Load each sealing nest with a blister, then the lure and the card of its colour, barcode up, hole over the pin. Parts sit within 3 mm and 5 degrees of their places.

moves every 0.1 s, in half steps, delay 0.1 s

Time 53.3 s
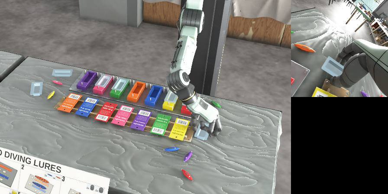C538 R566772548502600499593498464051t520517649i531587650m509587650r487549579e554694636

R501508502r500500498
R501496502i500498500m500498500r500500497
R501478502t499505500
R500454500t500504500r500500498
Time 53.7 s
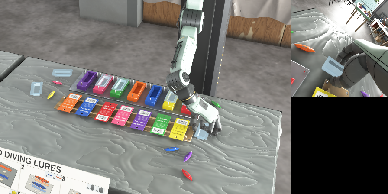C538 R566771549502600499593498464049t520517648i531586650m509586650r487549578e554694636

R495442503499502498500t501504500
R482450512500512500500
R464468526502524499500
R441484541502542499500
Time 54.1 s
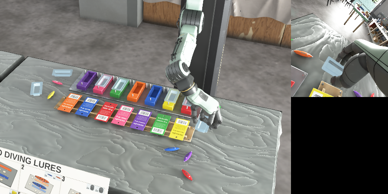C538 R563760550502600498591497458049t520518649i531586650m509586650r487549576e554698644

R419496556502556499500
R406502567500564500500
R398502570500570500500
R398502570500572500500
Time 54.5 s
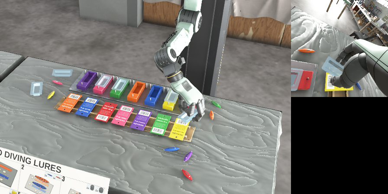C538 R545759563503600497565496424049t520518649i531586650m509586650r487549576e556706665

R396502571501572502500
R396502571501572502500
R396502571501572502500
R396502571502572503500
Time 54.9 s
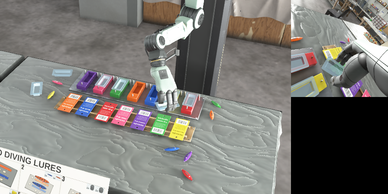C538 R522759578502600496516496401049t520518649i531586650m509586650r487549576e561709681

R396500571502572503500
R395500570501572502500m499497499
R395502570501572502500
R396502571502572503500
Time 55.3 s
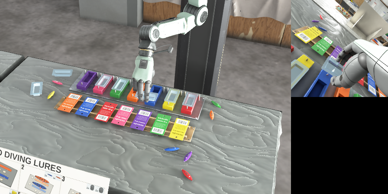C538 R500759593500600496462497407049t520518649i531586650m508586650r487549576e566710688

R396502571502572503500
R395500570502572503500
R395500570502572503500
R395500570503572501500
